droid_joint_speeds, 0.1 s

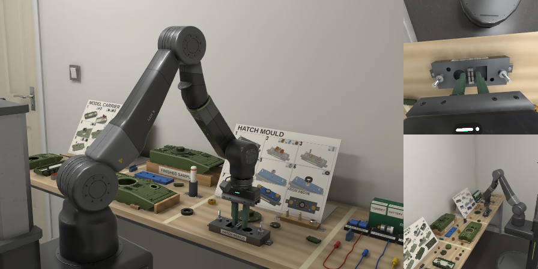R joints 11 47 95 0 38 -18, 503 -152 39, 0 0 -100, -12 99 0, 23. Torso joints 465. Base. Camera -489 -840 593, 74 64 -22, 66 -75 2

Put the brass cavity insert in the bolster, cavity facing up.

[0.01, -0.08, -0.04, 0.03, 0.17, 0.01, 0.79, 0.001, 0.000, 0.000, 0.00]
